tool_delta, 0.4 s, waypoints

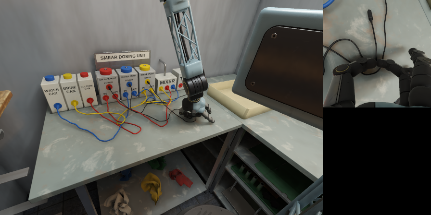R 214 512 683, 21 89 41, 98 -16 -14, 0, tips 0 -13 158, 30 94 177, 0 7 161, -30 106 171. Camera 1332, 4 56 83, 100 -7 0

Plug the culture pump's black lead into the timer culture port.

R491500501499501500501t500503498i500507497m500494497r500505497
